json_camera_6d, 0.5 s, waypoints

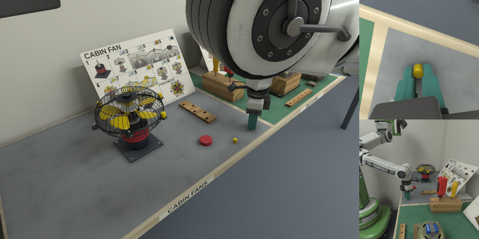R 263 17 821, 7 80 59, -36 57 -74, 13. Base. Camera 531, -7 -81 -59
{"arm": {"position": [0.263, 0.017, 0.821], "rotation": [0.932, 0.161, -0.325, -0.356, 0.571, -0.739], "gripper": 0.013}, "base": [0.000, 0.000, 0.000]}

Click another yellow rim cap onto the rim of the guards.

{"arm": {"position": [0.249, -0.020, 0.788], "rotation": [0.948, 0.133, -0.288, -0.310, 0.580, -0.753], "gripper": 0.000}, "base": [0.000, 0.000, 0.000]}
